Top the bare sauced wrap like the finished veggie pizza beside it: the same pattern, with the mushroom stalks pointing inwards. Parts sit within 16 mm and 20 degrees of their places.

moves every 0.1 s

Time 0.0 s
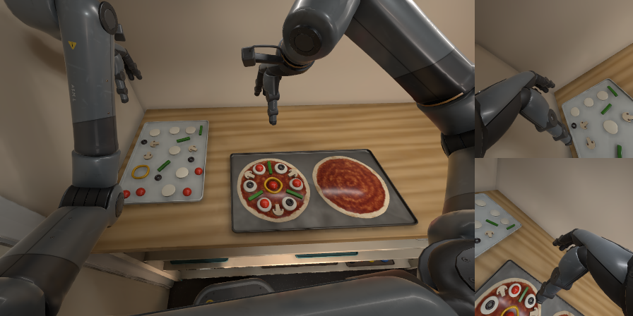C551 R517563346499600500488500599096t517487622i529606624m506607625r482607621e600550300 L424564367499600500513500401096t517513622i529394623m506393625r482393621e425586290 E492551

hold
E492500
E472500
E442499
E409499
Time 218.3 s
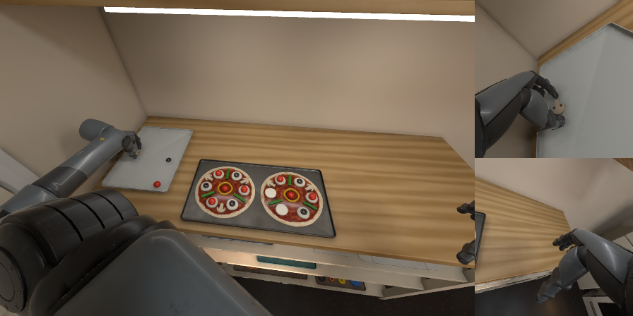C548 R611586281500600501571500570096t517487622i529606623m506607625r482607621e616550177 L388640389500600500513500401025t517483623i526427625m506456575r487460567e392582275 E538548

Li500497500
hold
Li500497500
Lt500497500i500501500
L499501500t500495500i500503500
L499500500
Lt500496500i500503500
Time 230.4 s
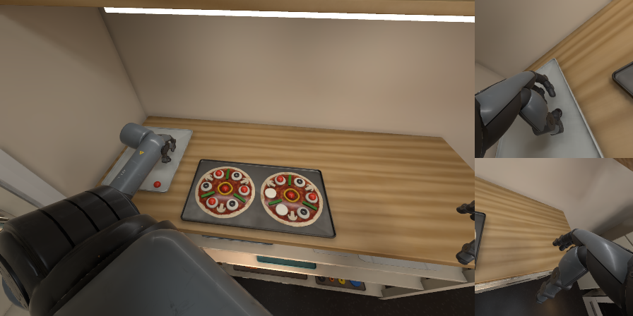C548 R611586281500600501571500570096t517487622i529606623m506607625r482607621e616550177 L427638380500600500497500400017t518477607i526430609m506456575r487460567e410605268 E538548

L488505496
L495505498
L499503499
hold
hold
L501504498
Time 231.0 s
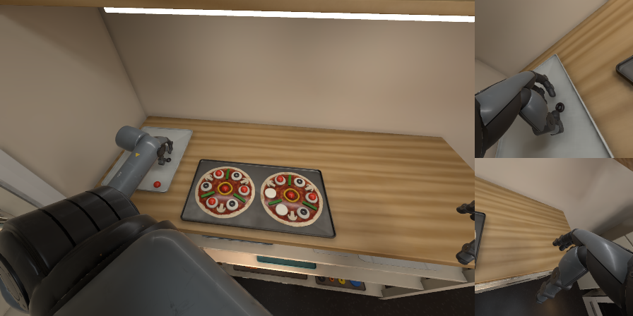C548 R611586281500600501571500570096t517487622i529606623m506607625r482607621e616550177 L424640379500600500497500400017t517477607i526430609m506456575r487460567e409605266 E538548

L502508496
L502511497
L501510499
L500508500
L500506500
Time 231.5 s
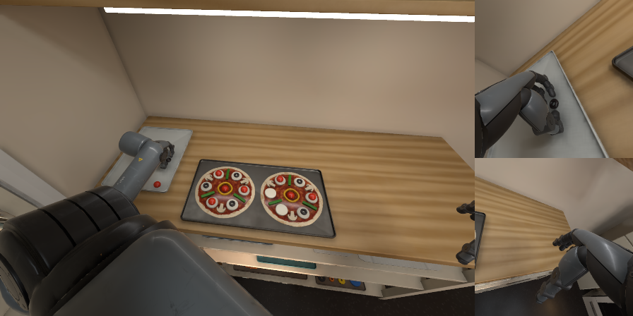C548 R611586281500600501571500570096t517487622i529606623m506607625r482607621e616550177 L425644378500600500497500400017t517477607i526430609m506456575r487460567e410606265 E538548

hold
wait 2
Lt500498500i500502500
Lt500496500i500505500
L500501500
Lt500497501i500504501
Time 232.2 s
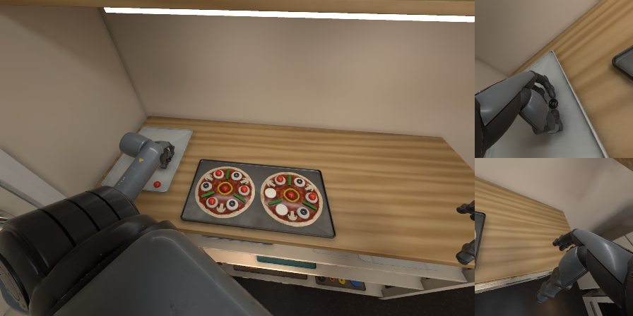C548 R611586281500600501571500570096t517487622i529606623m506607625r482607621e616550177 L425645378500600501497501400013t518474607i526434608m506456575r487460567e411606265 E538548

Lt500498501i500504501
Lt500498500i500504500
Lt500497500i500505500
Lt500499500i500501500
Lt500500499i500502499m500500499r500500499
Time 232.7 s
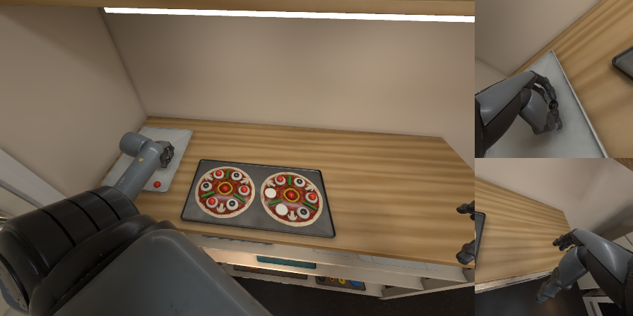C548 R611586281500600501571500570096t517487622i529606623m506607625r482607621e616550177 L425645378500600500497500400008t517472608i525438609m506456575r487460567e411606265 E538548

Lm500500497r500500497
Lt500498499i500503499
Li500502500m500500497r500500497
Lt500498500m500500497
L500498499m500500497r500499498
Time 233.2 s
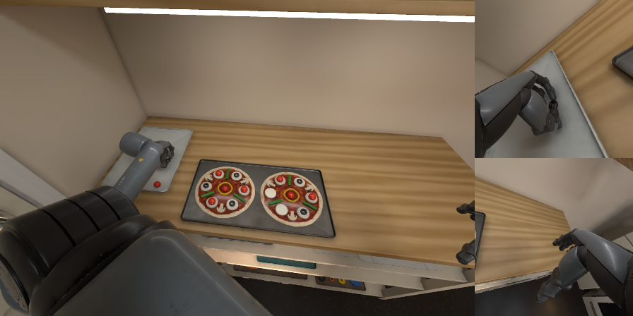C548 R611586281500600501571500570096t517487622i529606623m506607625r482607621e616550177 L425645378500600500497500400007t517471607i525439609m506456571r487460563e411606265 E538548

L500494499
L500491500i500503499
L501489501500501500500
L506487501500503500500
L514485502500505500500e494495507
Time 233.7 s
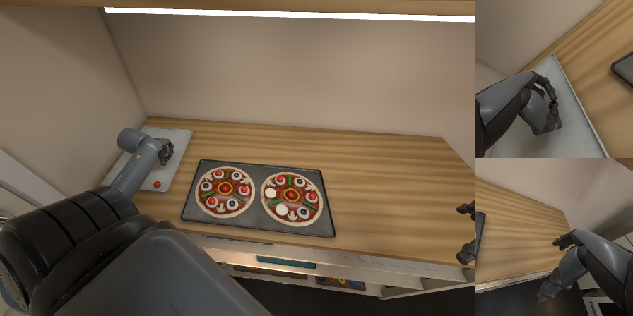C548 R611586281500600501571500570096t517487622i529606623m506607625r482607621e616550177 L426640378500600500495500400007t517471607i525439609m506456569r487459562e409605266 E538548

L526487503500507500500
L536490503500510500500
L547493502500513500500
L554495500500514500500
L559497497500515500500
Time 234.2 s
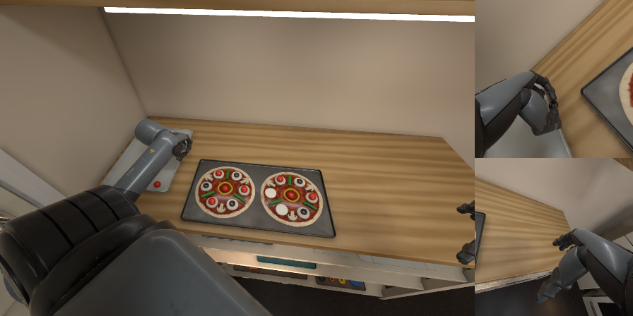C548 R611586281500600501571500570096t517487622i529606623m506607625r482607621e616550177 L447635379500600500476500403007t517471607i525439609m506456569r487459562e410605273 E538548

L562498494500516499500
L562499490500517499500
L561499486500517500500
L560500481500516500500
L560500477500516499500
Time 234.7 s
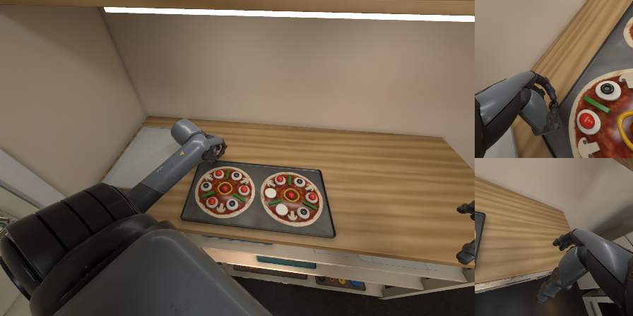C548 R611586281500600501571500570096t517487622i529606623m506607625r482607621e616550177 L481635372499600500447500415007t517471607i525439609m506456569r487459562e415607283 E538548

L557499474500517499500
L555499471500517499500
L553499467500516499500
L551500464500516499500
L546500464500515499500
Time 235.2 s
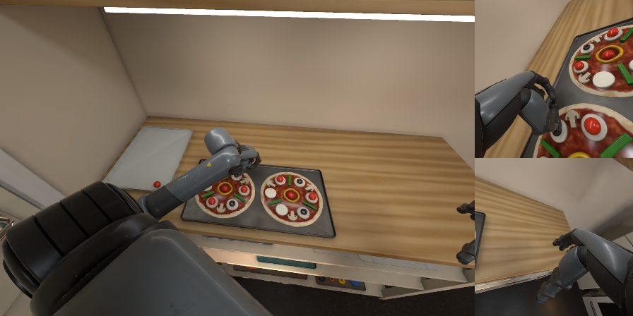C548 R611586281500600501571500570096t517487622i529606623m506607625r482607621e616550177 L511635355500600501424500435007t517471607i525439609m506456569r487459562e422610289 E538548

L539501466499514499500
L531503470499512499500
L525504475500510500500
L519505480500507500500
L513505486500505499500
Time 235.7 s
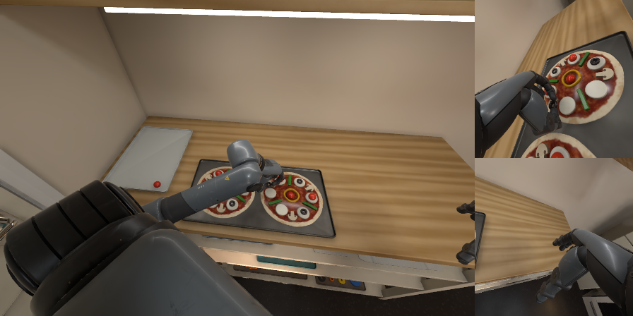C548 R611586281500600501571500570096t517487622i529606623m506607625r482607621e616550177 L527637340500600500412500453007t517471607i525439609m506456569r487459562e428612292 E538548

L506505492500503499500
L502505497500502500500
hold
hold
hold
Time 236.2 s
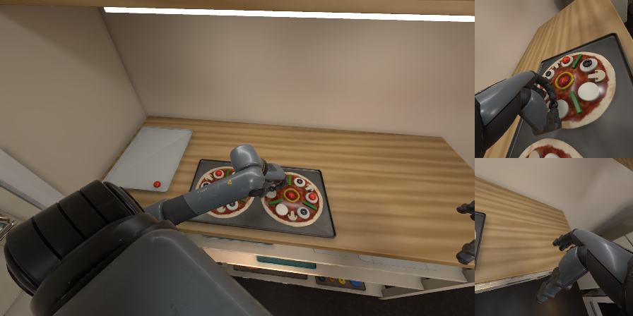C548 R611586281500600501571500570096t517487622i529606623m506607625r482607621e616550177 L529639338500600500410500456007t517471607i525439609m506456569r487459562e429612292 E538548

L499502498
L498504497
L498506498
L499508499
L500508499
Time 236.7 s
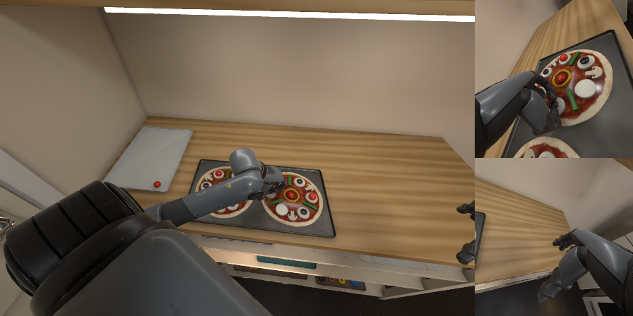C548 R611586281500600501571500570096t517487622i529606623m506607625r482607621e616550177 L528642337500600500410500456007t517471607i525439609m506456569r487459562e428612290 E538548

L500506500
L500503500
hold
L500501500
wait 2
L500500500i500501500
Lt500501500i500499500
L500499500t500502500i500498500
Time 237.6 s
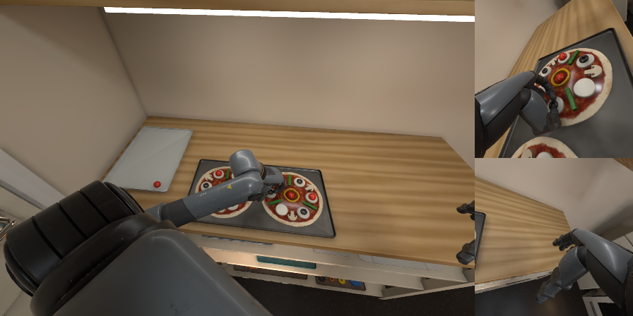C548 R611586281500600501571500570096t517487622i529606623m506607625r482607621e616550177 L529643337500600500410500456007t517471607i525439609m506456569r487459562e428613290 E538548

L500498500t500503501i500498500
L500496500t500503500i500497500
L500493500t500505500i501493500m500500501r500500501
L500490500t500507501i501491500m500500503r500501503
L499488500t500504500m500500504
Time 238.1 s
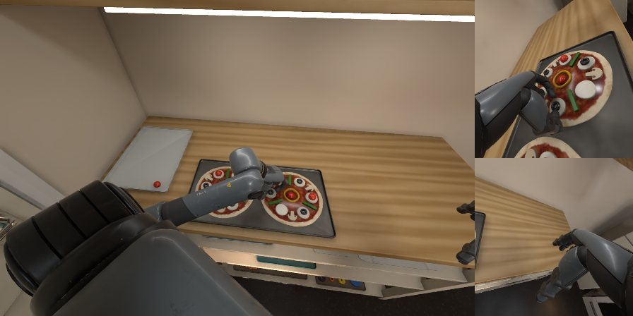C548 R611586281500600501571500570096t517487622i529606623m506607625r482607621e616550177 L529640337500600500410500455017t517478608i526432609m506456570r487459563e428612291 E538548

L498489502499500500500m500500504r500500503
L496491505499499500500r500500502
L491494511499497499500
L484497517499495499500m500500501r500500501
L477498524498493500500
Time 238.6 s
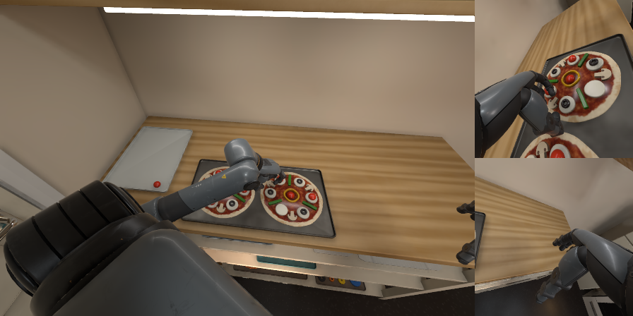C548 R611586281500600501571500570096t517487622i529606623m506607625r482607621e616550177 L524635342501600499412500452021t517479608i526428609m506456574r487460566e426611292 E538548

L471499529498491500500
L463500533498489500500
L457500535498488499500
L451500534498487499500
L446501531497486499500
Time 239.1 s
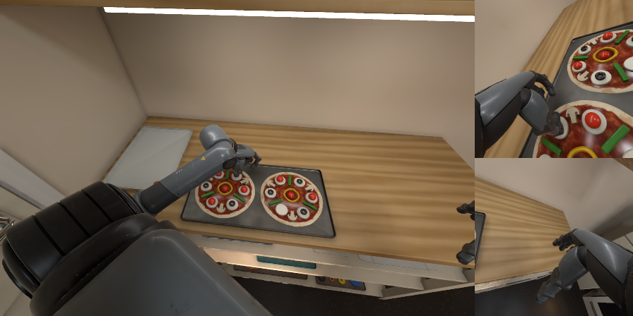C548 R611586281500600501571500570096t517487622i529606623m506607625r482607621e616550177 L503635359503600495424499435021t517479607i526428609m506456575r487460567e418607289 E538548

L442500526497486499500e484494483
L440500520498487499500e485495480
L439501512498487499500
L437501506497486498500
L437500498497486498500
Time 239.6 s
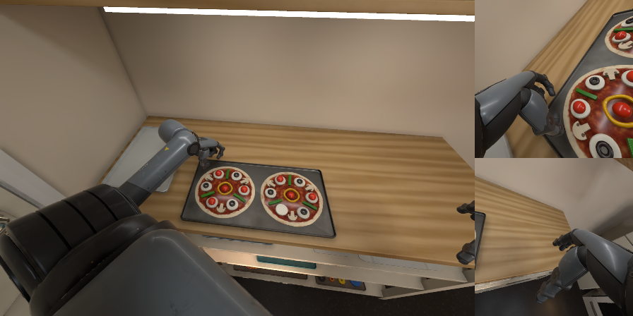C548 R611586281500600501571500570096t517487622i529606623m506607625r482607621e616550177 L471635369509599491444498417021t517479607i526428609m506456575r487460567e409604277 E538548

L438500491498486499500
L440501484498486499500
L442501479498487498500
L448502477498488498500
L454503477498489499500
